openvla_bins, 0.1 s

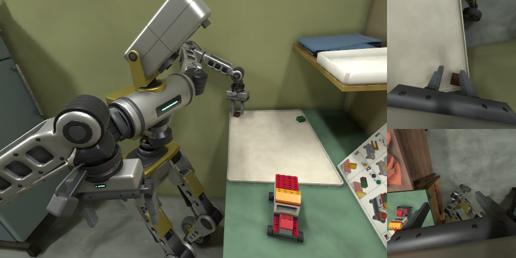R -133 167 413, 10 86 50, -99 8 7, 110. L 245 -97 1206, 10 86 50, -83 -20 52, 38. Base. Camera 609, -10 -86 -51

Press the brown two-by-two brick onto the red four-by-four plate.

128 128 128 128 128 128 255 128 125 136 128 128 128 89 128 128 128
